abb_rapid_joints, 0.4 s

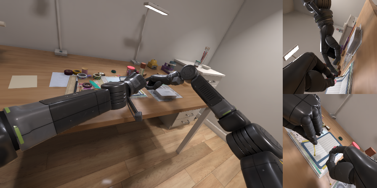R joints 125 58 -77 64 106 -61 -27, 754 -407 775, 21 11 -97, 85 47 24, 0, tips 33 78 94, 28 109 121, 6 40 64, -10 37 59, -22 38 55. L joints 127 -17 -94 49 32 -17 37, 748 -315 800, 71 -35 -61, -13 79 -60, 0, tips 11 -42 125, 17 -52 126, 6 -45 63, -10 -43 56, -22 -42 51. Torso joints 10. Camera 344 -52 1044, 70 -53 -48, -46 -85 27
T_ROB_R: MoveAbsJ [125.4,58.5,-76.6,63.6,105.6,-60.5,-26.8], vmax, fine, tool0;
T_ROB_R: g_MoveTo 0.0;
T_ROB_R: Set_thumb [32.6,78.0,94.2];
T_ROB_R: Set_index [28.4,109.3,121.5];
T_ROB_R: Set_middle [5.7,40.2,64.0];
T_ROB_R: Set_ring [-10.0,37.4,58.9];
T_ROB_R: Set_little [-22.1,37.7,54.8];
T_ROB_L: MoveAbsJ [126.7,-16.6,-94.2,48.7,31.7,-17.0,36.8], vmax, fine, tool0;
T_ROB_L: g_MoveTo 0.0;
T_ROB_L: Set_thumb [11.1,-41.7,125.2];
T_ROB_L: Set_index [16.8,-51.8,125.8];
T_ROB_L: Set_middle [6.3,-44.8,62.8];
T_ROB_L: Set_ring [-9.7,-42.6,56.0];
T_ROB_L: Set_little [-21.8,-41.6,51.0];
Set_torso [10.0];

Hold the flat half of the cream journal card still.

T_ROB_R: MoveAbsJ [124.1,59.3,-76.4,64.8,105.7,-59.4,-27.0], vmax, fine, tool0;
T_ROB_R: Set_thumb [32.6,78.0,95.0];
T_ROB_R: Set_index [28.5,109.3,121.4];
T_ROB_R: Set_middle [5.7,39.8,64.2];
T_ROB_R: Set_ring [-10.0,37.4,58.8];
T_ROB_R: Set_little [-21.9,37.7,54.7];
T_ROB_L: MoveAbsJ [122.4,-16.2,-88.8,49.5,23.2,-16.6,38.8], vmax, fine, tool0;
T_ROB_L: g_MoveTo 0.5;
T_ROB_L: Set_thumb [15.7,-56.9,120.3];
T_ROB_L: Set_index [19.2,-36.2,119.6];
T_ROB_L: Set_middle [6.3,-44.0,63.4];
T_ROB_L: Set_ring [-9.7,-42.8,55.9];
T_ROB_L: Set_little [-21.2,-41.0,51.6];
